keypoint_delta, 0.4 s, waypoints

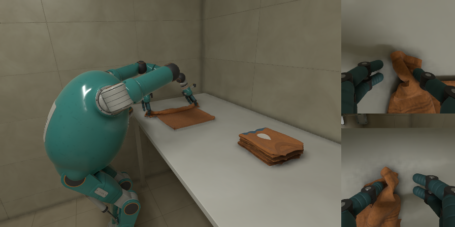R -186 456 1312, -4 97 26, -40 -25 88, 47, tips 0 -33 146, 12 31 146, -12 32 147. L 152 458 1462, 41 88 23, 40 5 -91, 47, tips 0 33 145, 12 -32 147, -12 -31 147. Base. Camera 490, -2 34 94, 100 5 0

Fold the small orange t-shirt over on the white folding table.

R499498502498499505501501497t500499500i500501500m500500500 L499499502499499504502500496t500499500i500499500m500499500 B500500500
